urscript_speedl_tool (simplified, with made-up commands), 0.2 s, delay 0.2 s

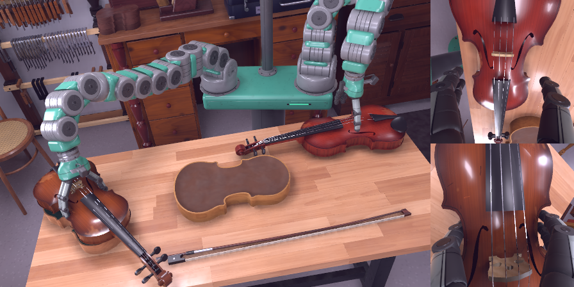R -491 887 753, 11 92 -38, -68 -21 -70, 119, tips 0 -69 147, 12 68 147, -12 66 147. L 358 852 1032, 0 100 0, 14 0 -99, 126, tips 0 75 145, 12 -74 147, -12 -74 147. Camera 969, -7 67 74, 99 11 0

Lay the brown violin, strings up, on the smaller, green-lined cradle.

right: speedl(in_tool([-0.006, -0.002, 0.009, 0.00, 0.00, 0.00]), a=5)
right: rq_move(45)
right: set_thumb([0.000, 0.000, 0.000])
right: set_index([0.000, 0.000, 0.000])
right: set_middle([0.000, 0.000, 0.000])
left: speedl(in_tool([-0.002, 0.000, 0.000, 0.00, 0.00, 0.00]), a=5)
left: rq_move(0)
left: set_thumb([0.000, 0.000, 0.000])
left: set_index([0.000, 0.000, 0.000])
left: set_middle([0.000, 0.000, 0.000])
